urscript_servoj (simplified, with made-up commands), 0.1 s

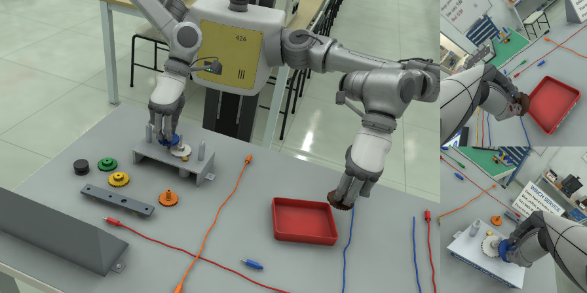R joints 129 46 -114 126 74 -61 115, 585 -27 99, 0 0 -100, 100 -10 0, 13, tips 16 36 134, 25 65 135, 6 65 136, -11 45 64. L joints 67 83 -49 108 78 -70 38, 673 403 128, 0 0 -100, -100 10 0, 9, tips 16 -36 134, 26 -63 136, 7 -61 135, -11 -46 63. Torso joints 493. Camera 1286 244 648, -78 -15 -61, -27 96 11
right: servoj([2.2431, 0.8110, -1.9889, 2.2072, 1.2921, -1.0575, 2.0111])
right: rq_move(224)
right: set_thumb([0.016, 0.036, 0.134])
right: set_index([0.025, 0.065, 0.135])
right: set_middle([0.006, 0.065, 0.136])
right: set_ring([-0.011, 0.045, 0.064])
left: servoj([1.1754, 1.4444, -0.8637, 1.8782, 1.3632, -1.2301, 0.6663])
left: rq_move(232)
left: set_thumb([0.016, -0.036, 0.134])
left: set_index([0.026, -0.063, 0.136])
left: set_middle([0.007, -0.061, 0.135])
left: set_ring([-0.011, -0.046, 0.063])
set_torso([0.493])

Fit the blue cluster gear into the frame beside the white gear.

right: servoj([2.2276, 0.7983, -2.0133, 2.2185, 1.2473, -1.0448, 2.0504])
right: rq_move(254)
right: set_thumb([0.014, 0.042, 0.132])
right: set_index([0.025, 0.062, 0.135])
right: set_middle([0.006, 0.061, 0.135])
left: rq_move(255)
left: set_thumb([0.019, -0.042, 0.132])
left: set_index([0.025, -0.058, 0.134])
left: set_middle([0.007, -0.059, 0.135])
